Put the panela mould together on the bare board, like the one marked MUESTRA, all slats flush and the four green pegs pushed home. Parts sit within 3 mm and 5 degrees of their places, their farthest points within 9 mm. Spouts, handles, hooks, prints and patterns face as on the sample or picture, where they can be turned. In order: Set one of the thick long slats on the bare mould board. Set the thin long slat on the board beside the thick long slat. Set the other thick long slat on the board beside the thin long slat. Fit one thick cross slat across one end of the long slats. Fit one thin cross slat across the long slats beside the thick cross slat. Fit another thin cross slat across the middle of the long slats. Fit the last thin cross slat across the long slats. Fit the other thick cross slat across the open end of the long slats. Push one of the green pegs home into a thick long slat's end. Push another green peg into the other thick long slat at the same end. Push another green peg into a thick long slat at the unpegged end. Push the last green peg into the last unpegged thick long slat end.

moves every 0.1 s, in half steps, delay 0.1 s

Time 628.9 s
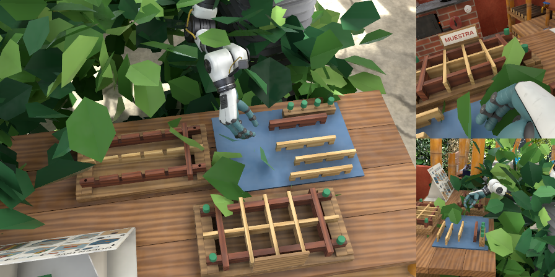C557 R526761432571567478466506406024t515527625i524566625m507566625r490540566l479539560e483760539

R568494500494460492500
R570496499495460491500
R568496497494462490500
R564496498494464492500
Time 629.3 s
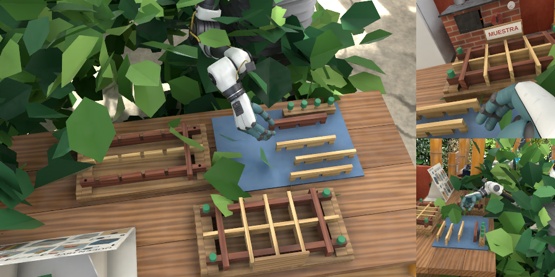C557 R539761432578562496493503400024t515527625i524566625m507566625r490540566l479539560e488758533

R552496500495470494500
R540496501496476495500
R523496502
hold
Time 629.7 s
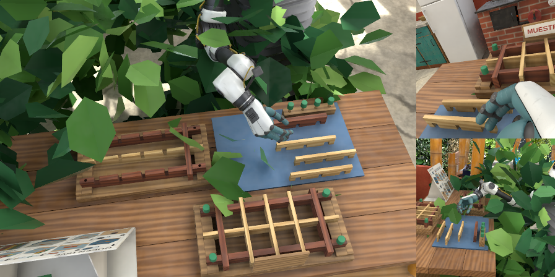C557 R549761432580559510512500401024t515527625i524566625m507566625r490540566l479539560e492756528

R501496504500500500500
hold
hold
R508504501499500508500t500504499i500499500
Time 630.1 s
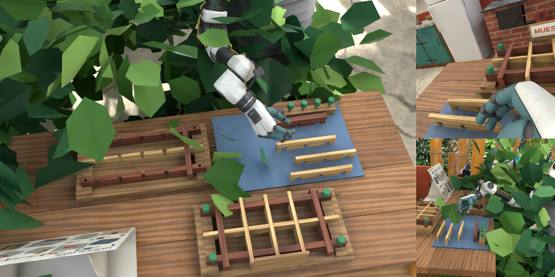C557 R550761432580559510513500401024t515527625i524566625m507566625r490540566l479539560e492756528

R518514500497500518500t501510498i499496499m499497499r500500498l500500499
R530520501496500527500t500504499i500499500m500499500r500500499l501500500
R534524500496500532500t501508498i499496499m500496499r500501498l500500498
R534524500496500535500t499496501i500500501m500499501r500500501l500500501
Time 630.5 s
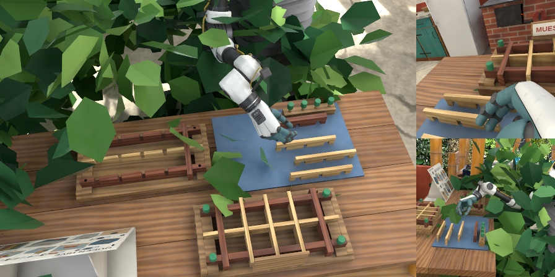C557 R553765432572569509513500401016t515534623i524564625m506565625r490540565l479539559e503757528

R534528500496500535500t500503500i500499500m500498500r499500500l500499500
R527532501496500527500t499495502i500502501m500501501r500500501l500500501
R520540502497500518500t500497501i500501500
R508540501498500510500
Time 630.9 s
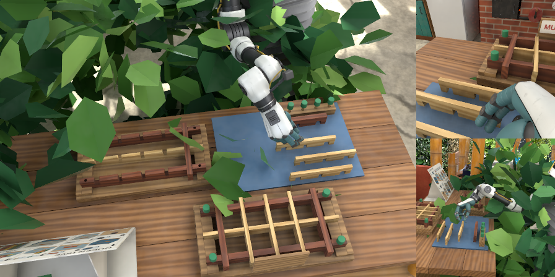C557 R558772431556582508513500401016t515533624i523564625m506563625r490540565l479539559e515757528

R503534503
R500526503
R501522502
R501512502
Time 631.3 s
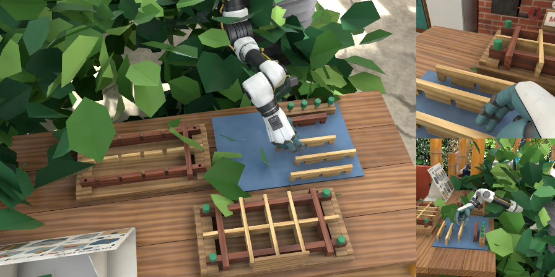C557 R558779431554584507513500401019t515530625i523564625m506564625r490540566l478539560e515757529

hold
hold
hold
Rt500506500i500495500m500495500
hold
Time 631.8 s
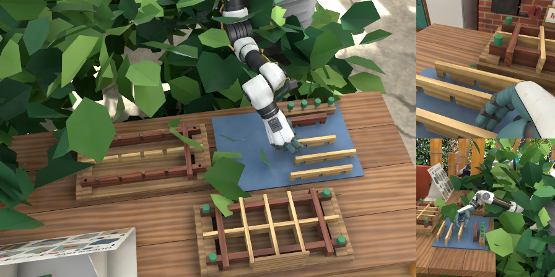C557 R559780431554584507513500401019t515530625i523564625m506564625r490540566l478539560e515757530

Rt500506500i500495500m500495500
Rt500506500i500495500m500495500
Rt500503500i500495500m500495500
Rt500502499i500499499m500499499
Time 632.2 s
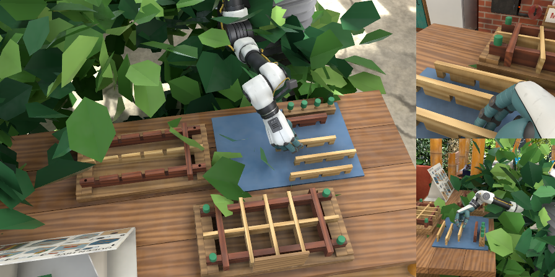C557 R558780431554584507513500401008t515536625i524558626m507558626r490540566l478539560e515757530

Rt501510496i499497498m500497497r500500499l501500499
Rt502517493i499495497m499494496r500500497l501500497
Rt502520492i499492497m499491496
Ri499491497r500500497
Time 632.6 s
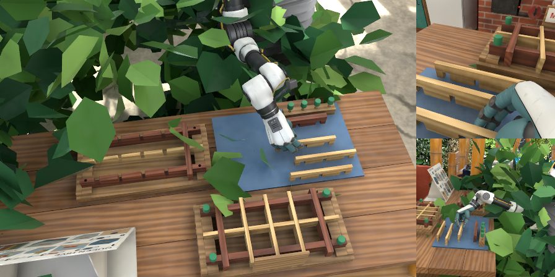C557 R559780431554584507513500401005t516538624i524558625m506558625r490540564l479539558e515757530

R503486503t501517494r500500497l500500498
R503468503l500500498
R501446502i498491497r500500497l500501498
R501430502r500500497l501501498
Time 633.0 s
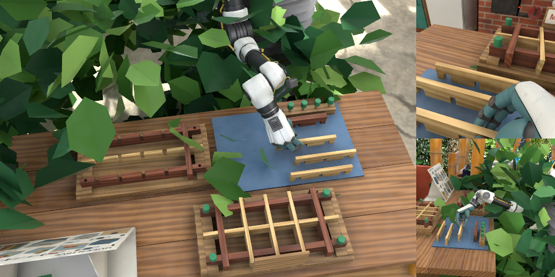C557 R559777431554584507513500401005t515538624i524558625m506558625r490540561l479539555e516757529

R497424503500502500500
R490424503500504500500r500501498l500501498
R469440503502514499500
R442462502502526499500
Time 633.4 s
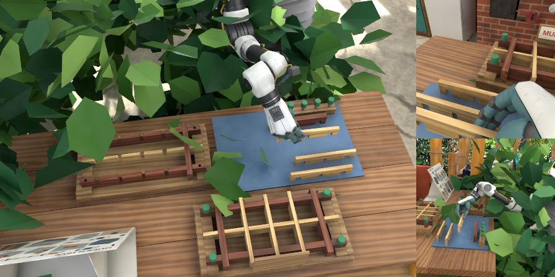C557 R557763431554584506511500401005t515538624i524558625m506558625r491541558l479541553e515755526

R419484503504534499500r499501498l500501498
R409492504503538497500
R407496505503540497500
R409496504503540497500r500502499
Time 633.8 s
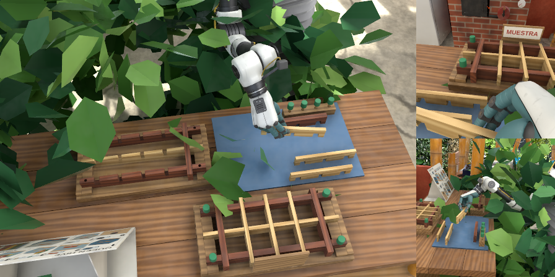C557 R541760431556583495487502401005t515538624i524558625m506558625r490542556l478542551e504758529

R410494502503540497500
R409496504503540497500
R410496505503540497500
R409496504503540497500
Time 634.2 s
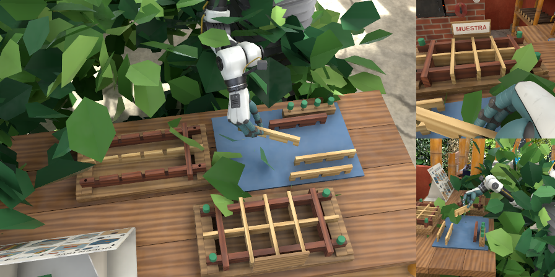C557 R523760431554582481461505408005t515538624i524558625m506558625r490543555l478542551e490759533

R409494504504540499500
R410494502504540499500
R413494503503540497500
R410496502503540497500
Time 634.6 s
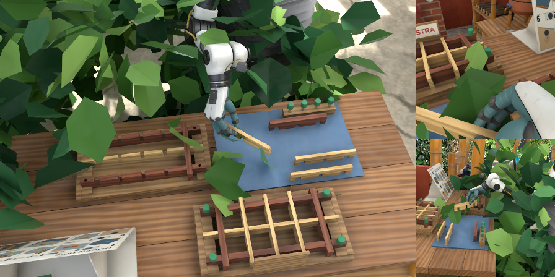C557 R504759431548582469437508423005t515538624i524558625m506558625r490543555l478542551e478756535

R412496504503540497500
R412496504503540497500
R410494502503540497500
R410494502504540499500
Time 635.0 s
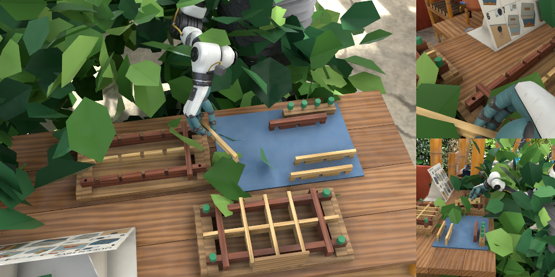C557 R486759431540582458419511443005t515538624i524558625m506558625r490543555l478542551e466751537

R412496501504540499500
R413496503503540497500
R415494501503538497500
R420494502503536497500
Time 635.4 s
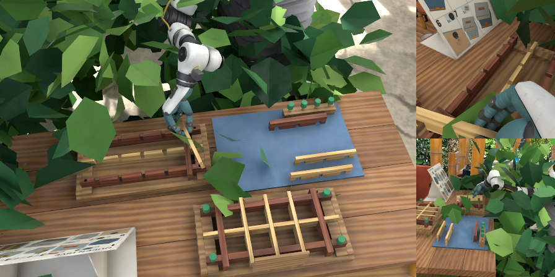C557 R467759430529582451406514467005t515538624i524558625m506558625r490543555l478542551e457745536

R435494500503530500500
R454496502503522500500
R473496502500514500500
hold
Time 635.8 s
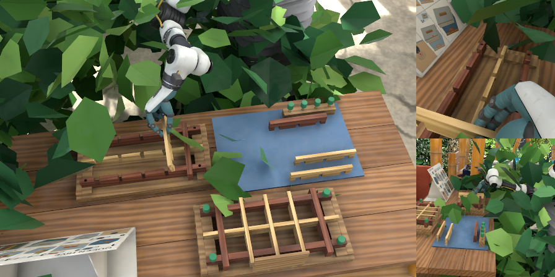C557 R455759430521583448402515486005t515538624i524558625m506558625r490543555l478542551e455741535

hold
hold
hold
R503500500
R504504502500500503500
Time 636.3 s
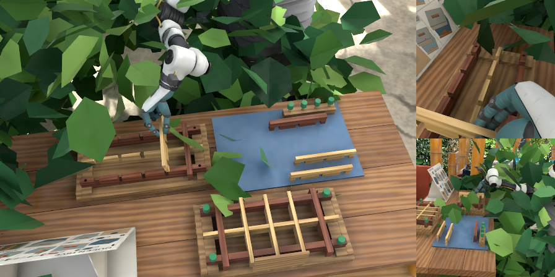C557 R454759430520583447402515487005t515538624i524558625m506558625r490543555l478542551e455741535

R504508502
R504508502498500504500
R504510502
R503510503498498504500
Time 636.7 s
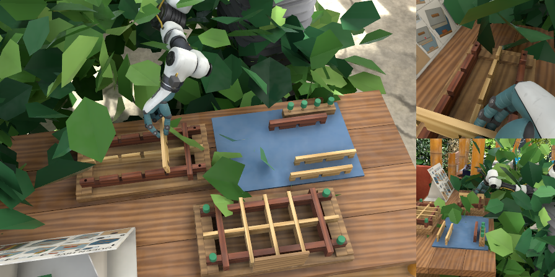C557 R454761430518583447402513487005t515538624i524558625m506558625r490543555l478542551e457744535

R501508502
R500508503
R498510501
R498510501
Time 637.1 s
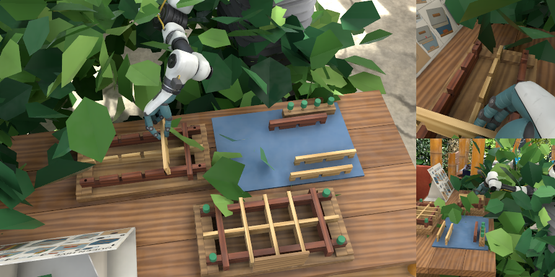C557 R454764430517583447402512486005t515538624i524558625m506558625r490543555l478542551e457745536

R497506500
R496504501
R493502501
R493500501
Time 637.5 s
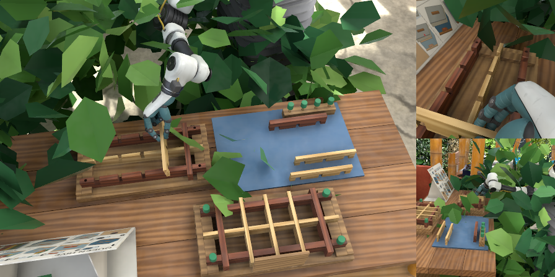C557 R453766430517583447402512486005t515538624i524558625m506558625r490543555l478542551e457745537

R496500501498500504500
R503500503498500513500
R508502504497500518500i498490496
R510504502496500517500
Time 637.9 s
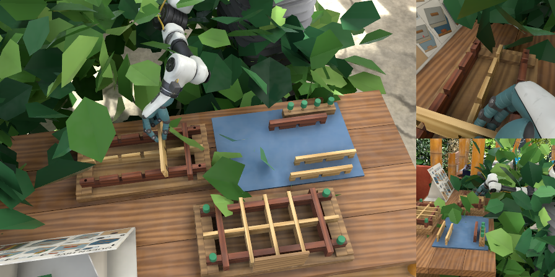C557 R452767430513583446401507486005t515538624i524558625m506557625r490543555l478542551e460747537

R510508502495500512500
R508510504495500510500
R507508505496500508500
R505508503497500505500
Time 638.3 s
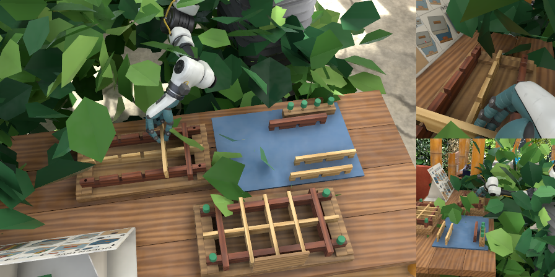C557 R453769430506582444401498486005t515538624i523557625m506557625r490543555l478542551e464750539

R504508502
R503508500
R502504499498500501500
R503502497
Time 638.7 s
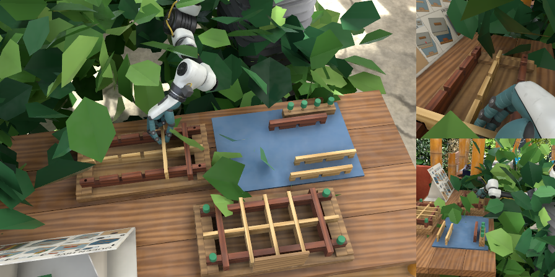C557 R454771430505582443401496486005t515538624i523557625m506557625r490543555l478542551e465752539

R503502497
R502502496
R503502495
R503504497502502499500
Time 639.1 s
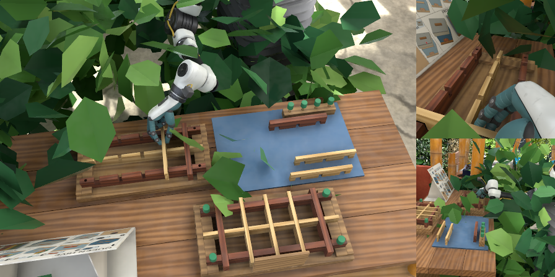C557 R454771429504582443401496486005t515538624i523557625m506557625r490543555l478542551e466752539

R503500500
R501504502
R501506502501500502500
R503508503
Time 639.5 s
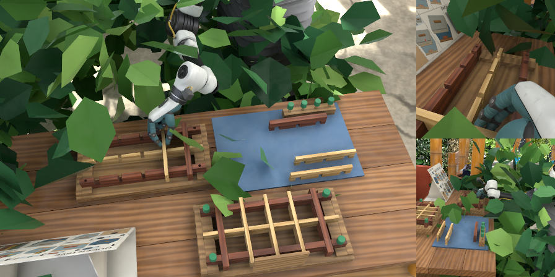C557 R454773429504582443401496487005t515537624i523557625m506557625r490543555l478542551e467752538

R503508503
R501510504
R501510504
R503508503
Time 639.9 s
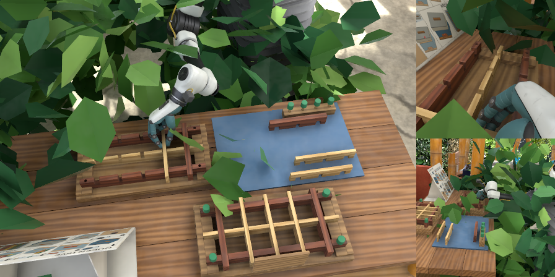C557 R454775429504583444401496487005t515537624i523557625m506557625r490543555l478542551e468753539

hold
R503502503502500499500
hold
hold
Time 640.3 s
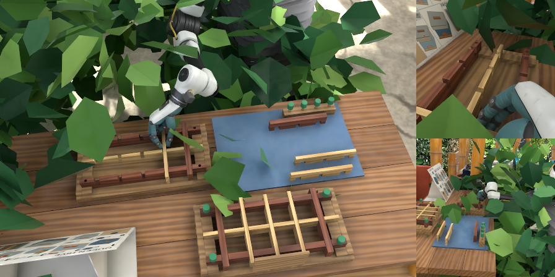C557 R454776429504583444401495486005t515538624i523557625m506557625r490543555l478542551e468753539

R503498503500500500500t501515494i499492497m500494497
R503494503t501506498i499497499m500497499
R503476500t500499500i500501500m500501500
R503456500t500497500i500503500m500503500
R506434500499498498500t500495500i500504500m500505500
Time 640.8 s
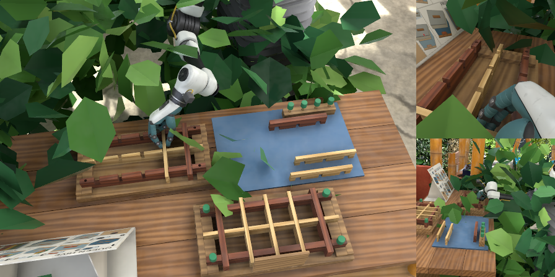C557 R454774429504583445401496486008t515536624i523559625m506559625r490543555l478542551e467752538

R514428501499494498500t500494500i500506500m500505500r500498504l500498503
R539446496496482495500i500503500m500503500
R564468493496472493500r500498507l501498506
R582486491495464491500r500500504l500500504
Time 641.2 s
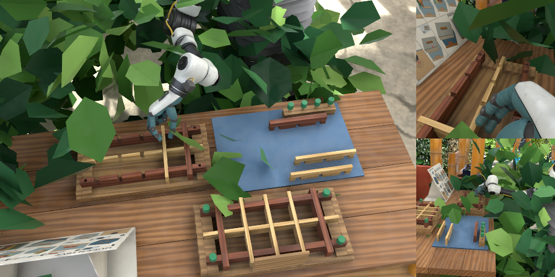C557 R459763429510582444402497479019t515530624i523564625m506564625r490541559l478540553e465750537

R588492489494460490500r500500503l500500503
R589498491494460490500r500500502l500500502
R589498491494460490500r500500502
R590498489494460490500r500500502l500500502
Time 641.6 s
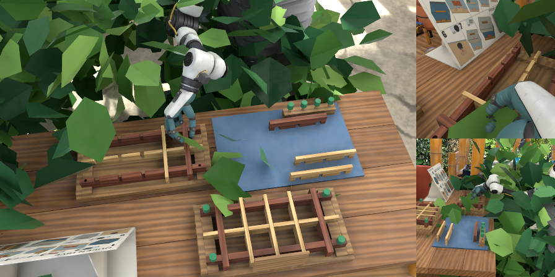C557 R477762427530579446411503454019t515530624i523564625m506563625r490541563l478540557e468753538

R589496488494460490500r500500502
R589496488492460491500l501500501
R589496488492458491500r500499501
R589498488494458490500
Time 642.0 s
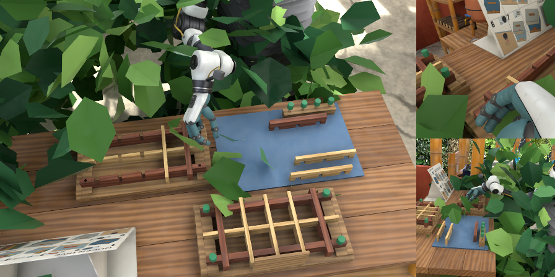C557 R495762424549574454427505431019t515530624i523564625m506563625r490541565l479540559e474756537

R589496488494460490500l500499500
R591496486494460490500
R591496486494460490500
R591496486494460490500
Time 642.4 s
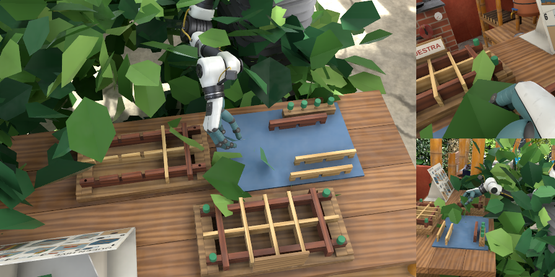C557 R513762421565569467450506414019t515530624i523564625m506563625r490540566l479539559e482756533

R589496488494460490500
R591496486494460490500
R591496486494460490500
R591498486495460491500
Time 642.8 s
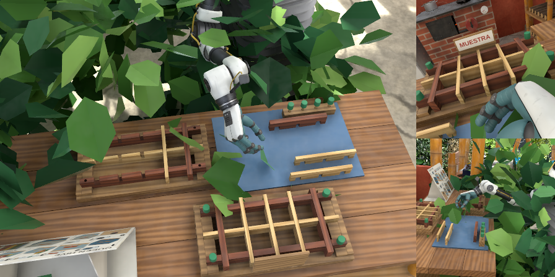C557 R532761419576562484476505403019t515530624i523564625m506563625r490540566l479539559e491755526

R591498486495460491500
R588496489495462491500
R578496490494466492500
R562496492495474494500
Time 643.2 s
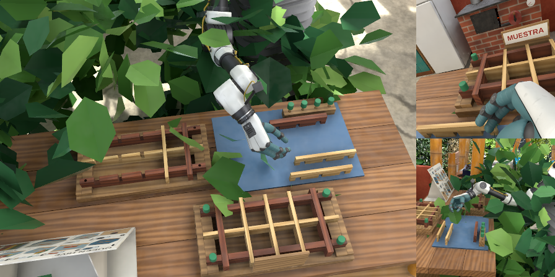C557 R549761417582557504502503400019t515530624i523564625m506563625r490540566l479539559e500749517

R543496495496482495500
R521496500
R507496502499496498500
hold
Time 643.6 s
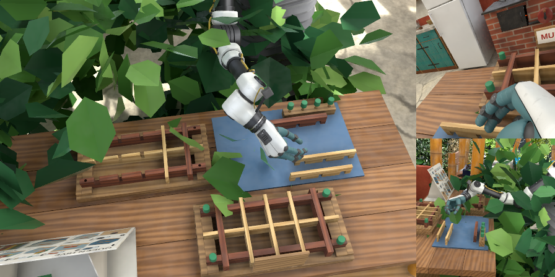C557 R557761416583555511514500401019t515530624i523564625m506563625r490540566l479539559e504747514

R500496503500500500500
hold
hold
R510504494499500511500
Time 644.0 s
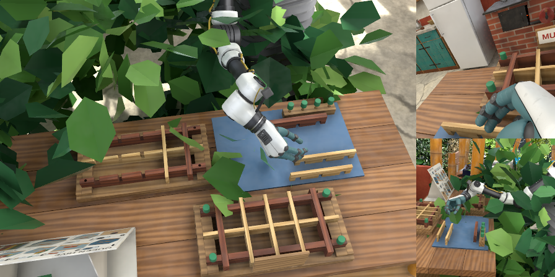C557 R557761416583555512514500401019t515530624i523564625m506563625r490540566l479539559e503747514

R520510483497500521500
R532516473496500529500
R535520470494502534500
R537522469494502536500
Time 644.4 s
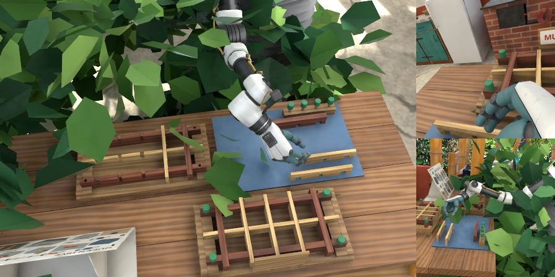C557 R560765411574566511514501401019t515530624i523564625m506563625r490540566l479539559e513742510

R535522470494500536500
R531528474495500531500
R524534482495500525500
R514540491
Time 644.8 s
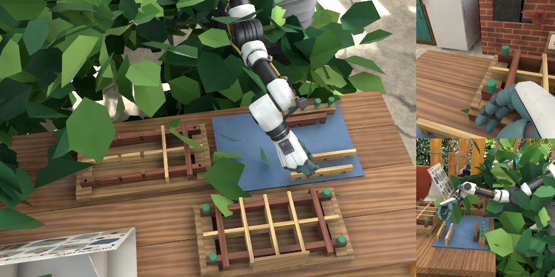C557 R566771405558581508514501401019t515530624i523564625m506563625r490540566l479539559e524733505

R506534498498500507500
R500532503
R500524503
hold
